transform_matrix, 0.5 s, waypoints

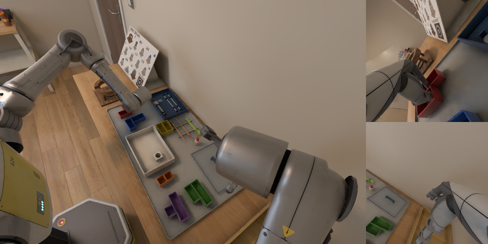R 643 -340 389, 0 0 -100, 100 0 0, 104, tips 9 -10 133, 25 112 135, 7 113 135, -11 113 131. L 546 380 35, -34 14 -93, 0 -99 -15, 2, tips 16 -37 134, 17 -63 136, 7 -47 81, -11 -44 71. Base. Camera 386 -401 802, 39 52 -76, 84 -54 6
right matrix: -0.001 1.000 -0.002 0.643 1.000 0.001 0.001 -0.340 0.001 -0.002 -1.000 0.389; gripper: 0.104; thumb: 0.009 -0.010 0.133; index: 0.025 0.112 0.135; middle: 0.007 0.113 0.135; ring: -0.011 0.113 0.131
left matrix: 0.939 -0.003 -0.343 0.546 0.047 -0.989 0.137 0.380 -0.340 -0.145 -0.929 0.035; gripper: 0.002; thumb: 0.016 -0.037 0.134; index: 0.017 -0.063 0.136; middle: 0.007 -0.047 0.081; ring: -0.011 -0.044 0.071
base: 0.000 0.000 0.000

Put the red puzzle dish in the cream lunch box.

right matrix: -0.001 1.000 -0.002 0.643 1.000 0.001 0.002 -0.340 0.002 -0.002 -1.000 0.389
left matrix: 0.940 -0.003 -0.342 0.546 0.047 -0.989 0.137 0.380 -0.339 -0.145 -0.930 0.034; gripper: 0.000; thumb: 0.017 -0.041 0.133; index: 0.018 -0.055 0.135; middle: 0.007 -0.047 0.080; ring: -0.010 -0.044 0.071
